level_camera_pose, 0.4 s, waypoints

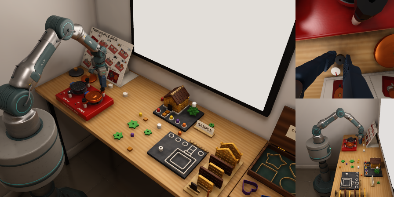R -302 1104 1508, 0 100 0, -42 0 91, 25. Base. Camera 1139, 0 63 77, 100 0 0
R425776627500600500458500591025 B500500500

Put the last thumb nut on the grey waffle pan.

R421759624500600500411500546011
